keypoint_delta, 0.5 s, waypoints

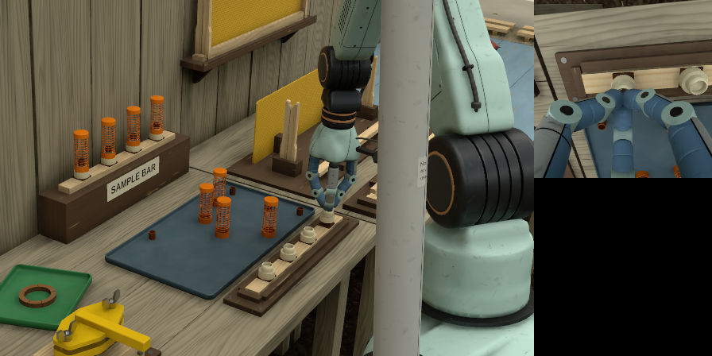R 163 704 1439, 0 100 0, -90 0 -44, 1, tips 0 -8 147, 7 4 148, -8 5 148. Base. Camera 776, 3 42 91, 100 -7 0

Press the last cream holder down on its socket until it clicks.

R500518500497500498505500502t500505497i493495496m507496496 B500500500
